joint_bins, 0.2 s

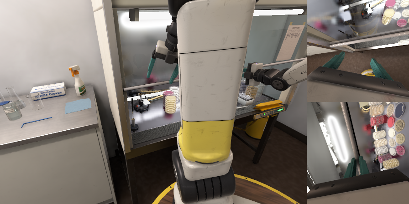R joints 1 37 12 99 123 39 -64, 800 85 380, 70 70 -14, -10 -9 -99, 13. L joints 29 -16 11 117 -28 62 15, 399 384 441, 16 40 -90, 42 -85 -31, 89. Camera -197 146 671, 80 37 -48, 40 -91 -2

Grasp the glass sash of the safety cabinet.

128 116 132 121 112 115 153 0 137 129 146 152 97 106 184 197
